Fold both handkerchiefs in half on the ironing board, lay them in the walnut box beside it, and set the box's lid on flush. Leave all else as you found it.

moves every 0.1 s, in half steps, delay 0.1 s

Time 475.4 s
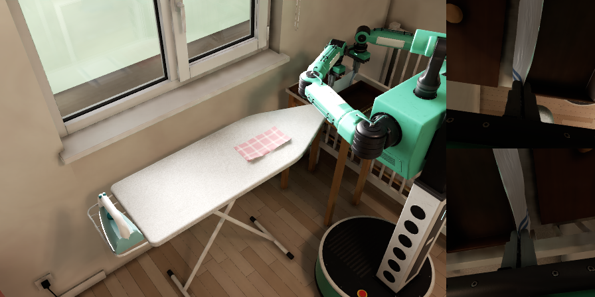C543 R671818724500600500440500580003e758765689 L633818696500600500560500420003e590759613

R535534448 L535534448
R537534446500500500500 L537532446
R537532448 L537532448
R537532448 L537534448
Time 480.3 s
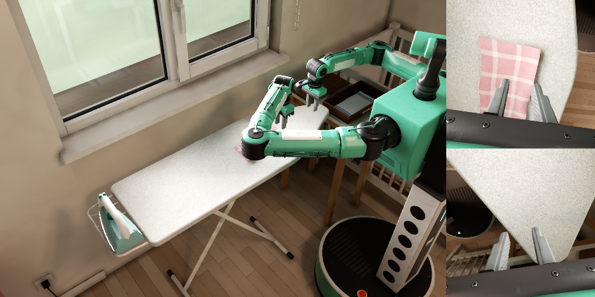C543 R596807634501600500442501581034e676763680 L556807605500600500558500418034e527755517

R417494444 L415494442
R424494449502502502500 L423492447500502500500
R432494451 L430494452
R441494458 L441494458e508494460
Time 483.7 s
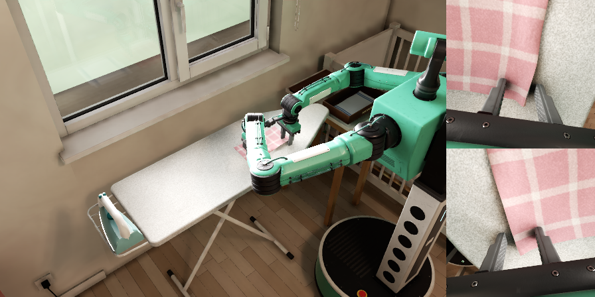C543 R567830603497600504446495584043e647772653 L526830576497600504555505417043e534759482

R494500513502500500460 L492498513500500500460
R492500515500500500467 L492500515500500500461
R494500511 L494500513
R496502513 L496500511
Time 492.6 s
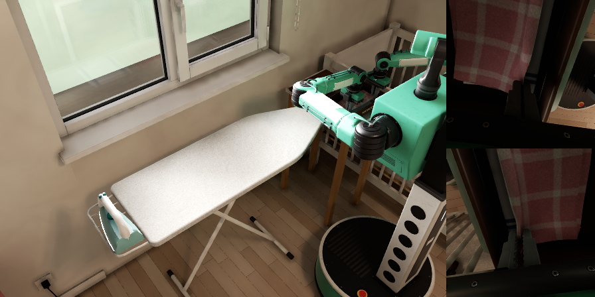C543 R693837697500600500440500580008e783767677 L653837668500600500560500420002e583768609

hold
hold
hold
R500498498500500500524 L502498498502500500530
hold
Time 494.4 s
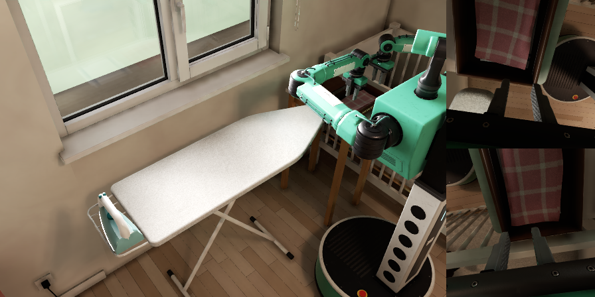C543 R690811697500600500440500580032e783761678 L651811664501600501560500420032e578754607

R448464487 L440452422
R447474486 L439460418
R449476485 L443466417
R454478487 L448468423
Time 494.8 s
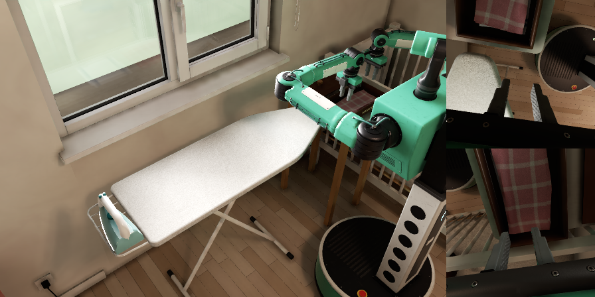C543 R679804694500600500440500580032e773759683 L638801648501600501560500420032e563749597

R456480488 L451472430
R462482489 L457474440
R468484491 L462478447
R473486492 L469482456
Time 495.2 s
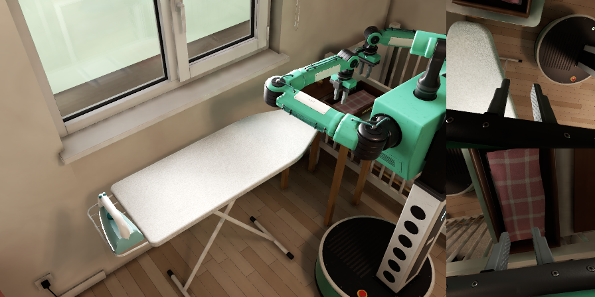C543 R670800692500600500440501580032e764759688 L628795634501600501560500420032e551746585

R477488493 L476484463e477486467
R485492494 L484488474e485490478
L492494487
hold
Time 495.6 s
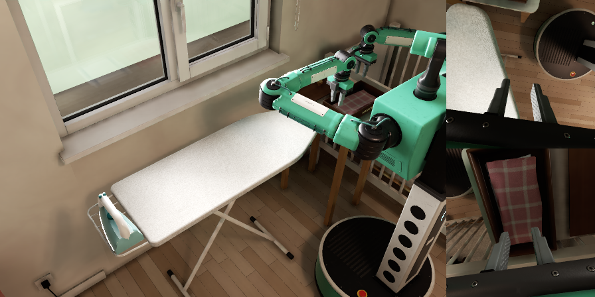C543 R666798692500600500440500580032e759758689 L623792628501600501560500420032e546744577

hold
hold
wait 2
R497496496
hold
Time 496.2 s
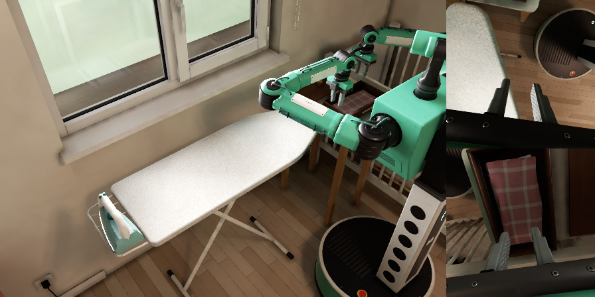C543 R666799692500600500440500580032e759758689 L623793628501600500560500420032e545744577

hold
R499498496
hold
R496498501502500500528
R482502517
R465506537
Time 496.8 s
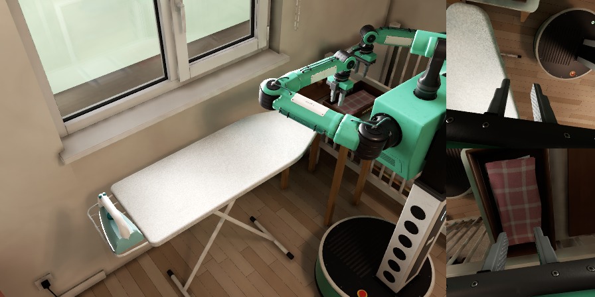C543 R665799692500600500440500580049e758758690 L623792628501600500560500420032e545744577

R448510556
R437512568
R432514575e423500515
R432512577
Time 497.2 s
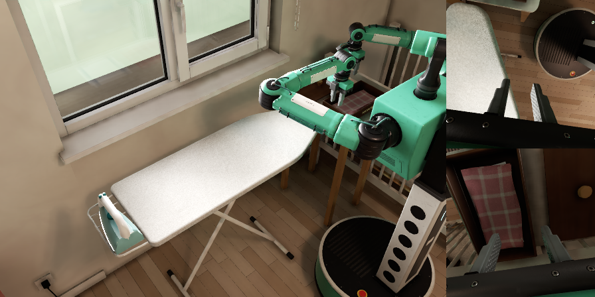C543 R654802705501600500440501580060e747759692 L623793628501600500560500420032e545744577

R434510574
R436510570
R443510563
R448508558
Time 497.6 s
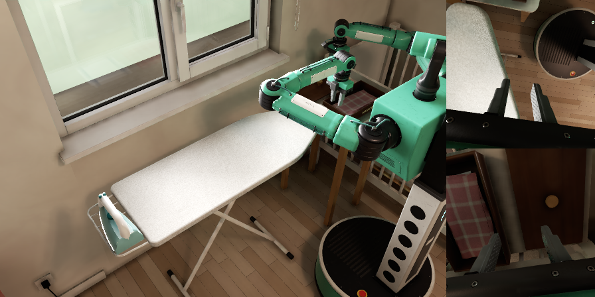C543 R639805722501600499440501580060e730760694 L623792628501600501560500420032e546745577

R455506549
R462504542e439494495
R469502535e448490493
R476502528502498502500
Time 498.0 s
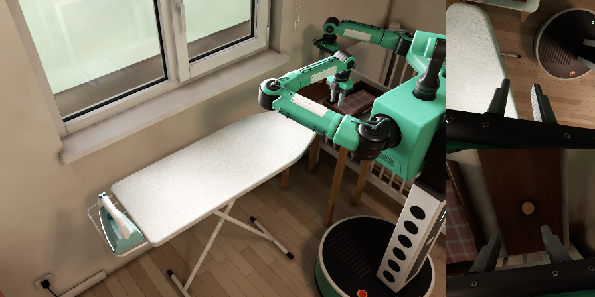C543 R630807732500600499440501580060e717760694 L623792628501600501560500420032e546744577

R486502514
hold
hold
hold
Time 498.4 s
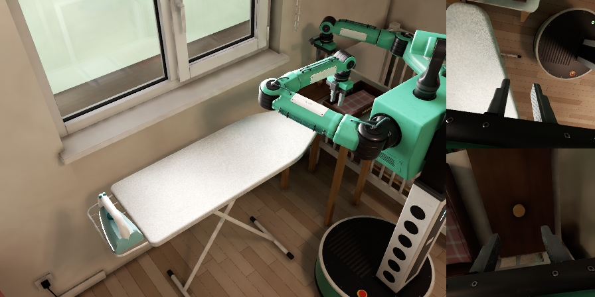C543 R627807735500600500439500579060e712759693 L623793628501600500560500420032e546744577

hold
R499524496
R499552496
R499572496500502500500
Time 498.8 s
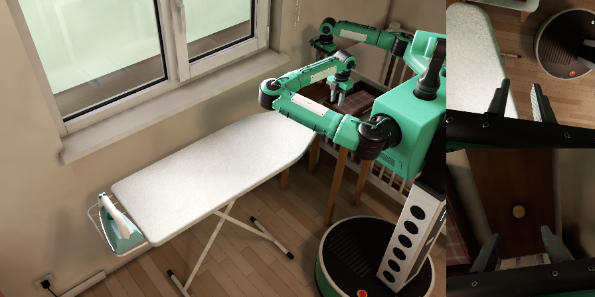C543 R627811735500600500439500579060e712760693 L623792628501600501560500420032e546744577

R499578496
R499576496
R501570496
R501558496
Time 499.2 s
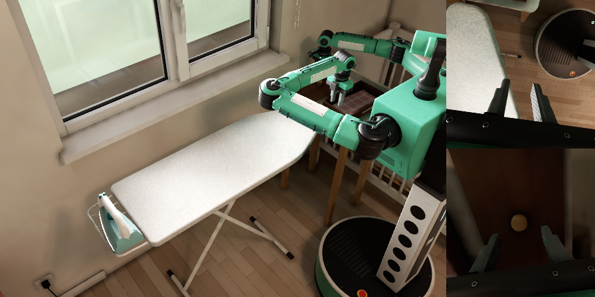C543 R627828735500600500440500580060e711768692 L623793628501600500560500420032e545744577

R502550498e485520496
R500540498
R500528498
R500514498
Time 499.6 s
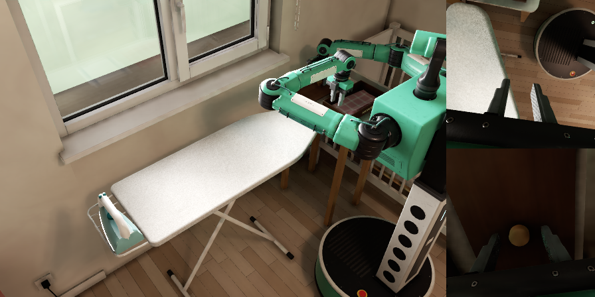C543 R627839735500600500440500580060e710773692 L623793628501600501560500420032e545744577

hold
R501498496
hold
R502498498500500498460
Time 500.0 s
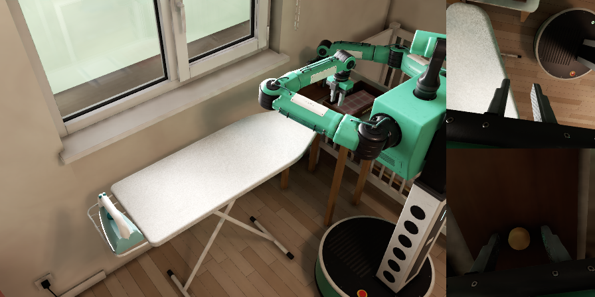C543 R627840735500600500440500580060e710774691 L623793628501600501560500420032e545744577

R500498498500500498460
R500496498500500500460
R500496498500500500463
hold
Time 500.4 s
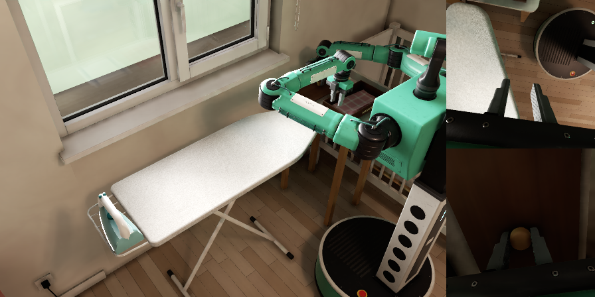C543 R627840735500600500440500580029e710774691 L623793628501600500560500420032e546744577

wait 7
R502494498
hold
hold
hold
R501476496
R501456496
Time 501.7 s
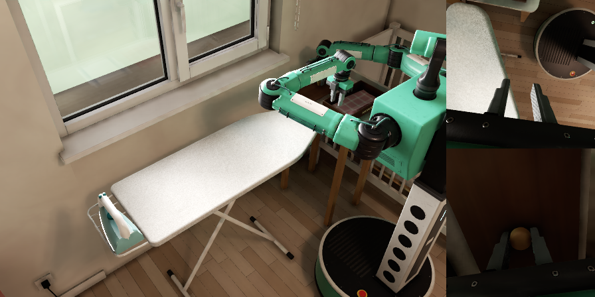C543 R627840735501600500440501580029e710774691 L623793628501600500560500420032e546744577

R501434496
R505420491
R522426472
R541444449e562478509
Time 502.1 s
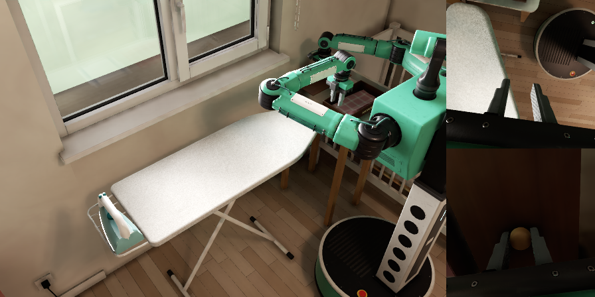C543 R628826734501600500440500580029e712769692 L623793628501600500560500420032e546744577

R557470433498500502500e580492506
R564486424496500501500e581500502
R567496419e579504499
R565500420496500499500e576506495
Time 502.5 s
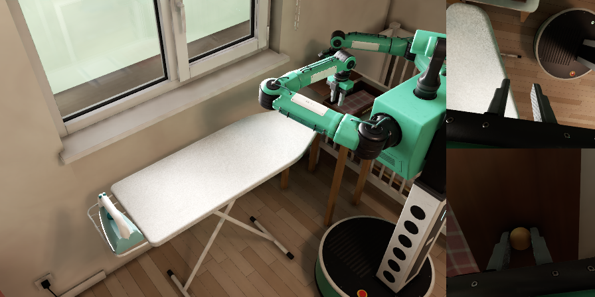C543 R641820720500600499440500580029e729766694 L623793628501600500560500420032e545744577

R563498420496500501500e575506491
R563498422496498501500e569502490
R560498426496498501500e563498489
R557500431
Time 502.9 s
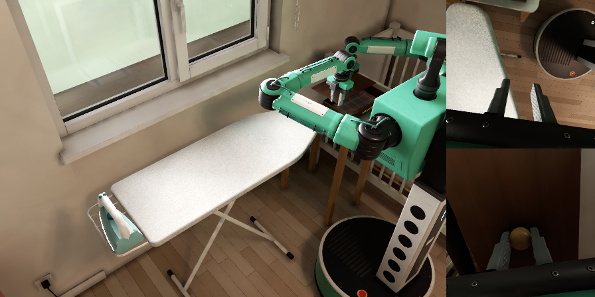C543 R654821704499600497439502580029e746767692 L623793628501600500560500420032e545744577

R550500438496500499500
R543504447
R530514459
R520524473
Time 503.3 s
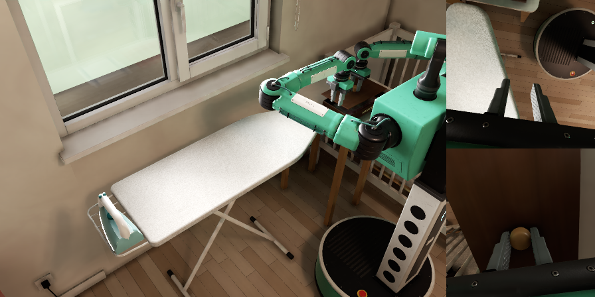C543 R665822692499600495440503580029e757767689 L623792628501600500560500420032e545744577

R512526484
R505522493
R500510500
R501500504
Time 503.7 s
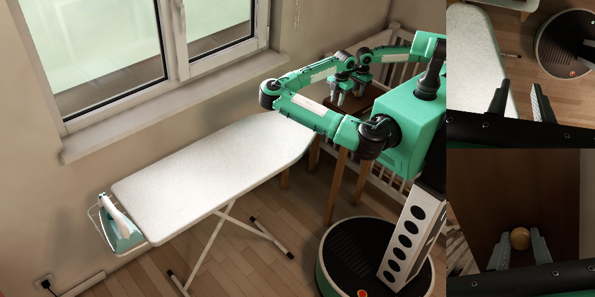C543 R667828690500600495440504580029e760769688 L623793628501600500560500420032e545744577

R501498508
R501496510
R501494506
R500496502
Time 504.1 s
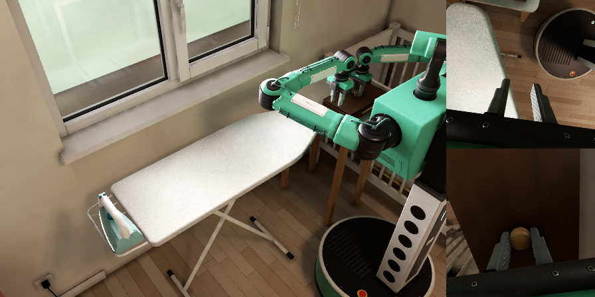C543 R667828692500600495440504580029e761769688 L623793628501600500560500420032e545744577

R500500500504500501500
R500504498506500501500
R501504496508500501500
R499504494506500499500
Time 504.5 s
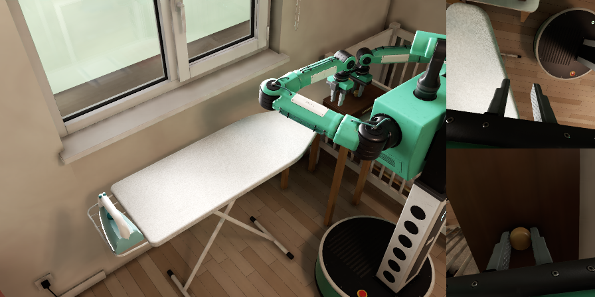C543 R667829692499600498440501580029e761770688 L623793628501600500560500420032e545744577

R499502496504500499500
R499504496
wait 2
R500496498500500500500
hold
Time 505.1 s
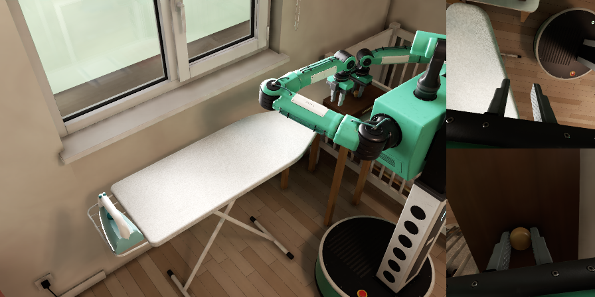C543 R667829692499600500440499580029e761770688 L623793628501600501560500420032e545744577

hold
hold
R499498496500500500540
R499498496500500500540
R500498498500500500531
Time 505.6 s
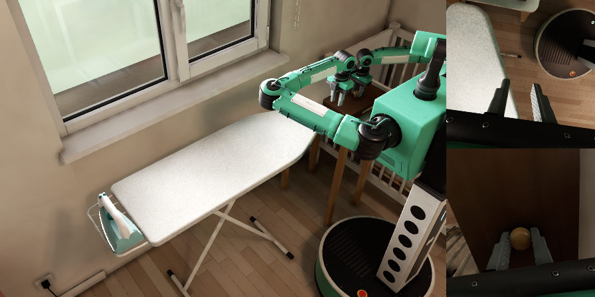C543 R667829692499600500440499580039e761770688 L623793628501600500560500420032e545744577

hold
hold
R499492496
R501482494
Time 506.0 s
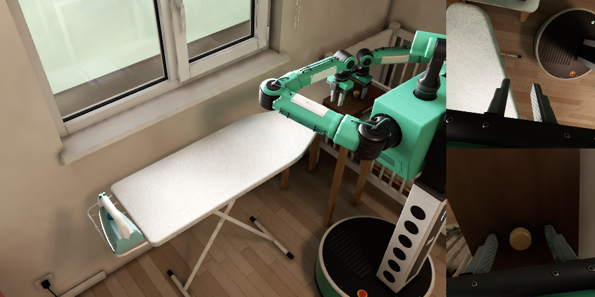C543 R667829692499600500440499580070e761770688 L623793628501600500560500420032e545744577

R501464494
R501446494
R505430491
R508422487
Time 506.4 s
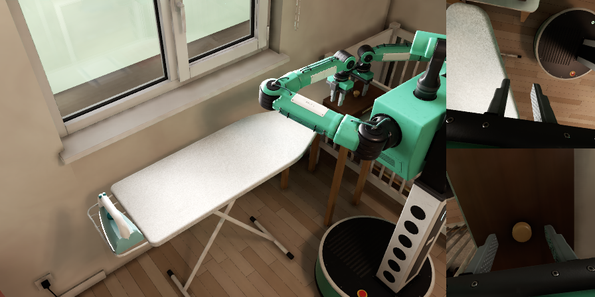C543 R667822691499600500440499580070e761768688 L623793628501600500560500420032e545744577

R510422482
R511428480
R512438482
R510446482e500476500
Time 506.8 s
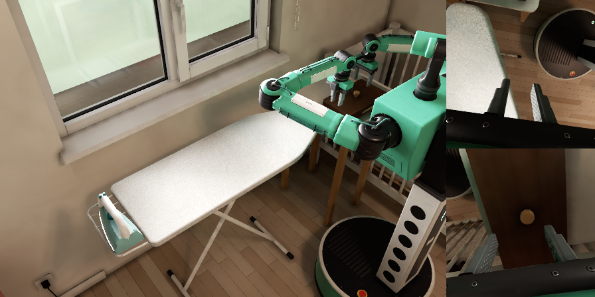C543 R669806688499600500440499580070e763762688 L623793628501600500560500420032e545744577

R508456487
R506464489
R505478491
R501488494
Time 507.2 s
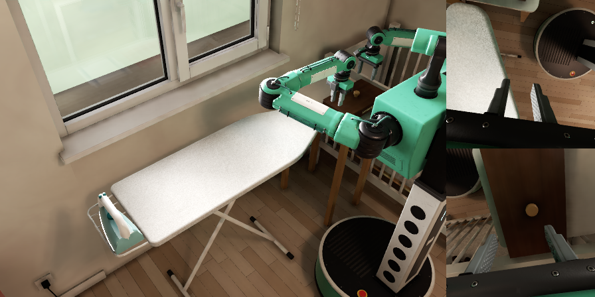C543 R671797686499600500440499580070e764758687 L623793628501600500560500420032e545743577

hold
hold
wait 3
R498500498
hold
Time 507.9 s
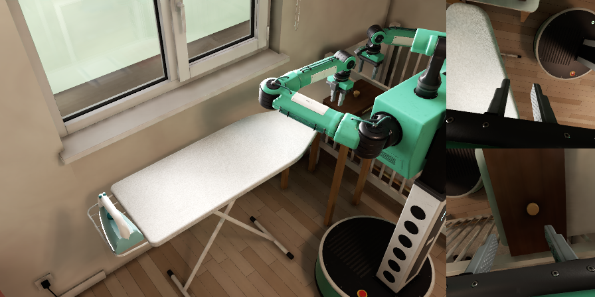C543 R672795686499600500439499580070e764758687 L623793628501600500560500420032e545743577

hold
hold
hold
hold
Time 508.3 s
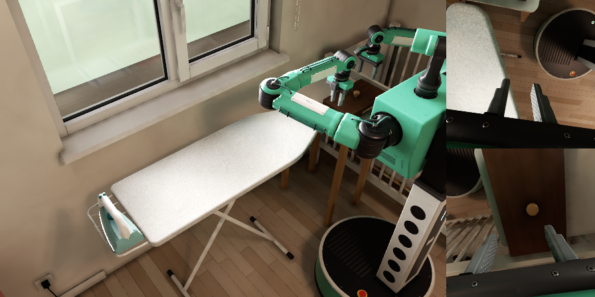C543 R671796686499600500439500580070e764758688 L623793628501600500560500420032e545743577

hold
hold
hold
hold
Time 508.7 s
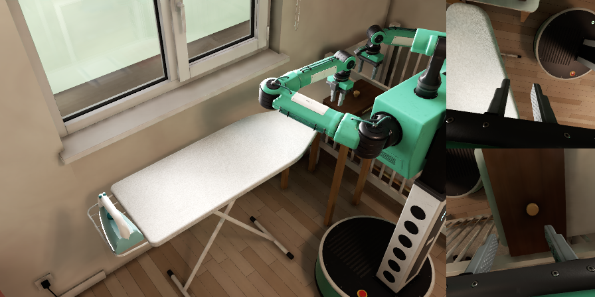C543 R671796686499600500439500580070e764758688 L623793628501600500560500420032e545743577

done
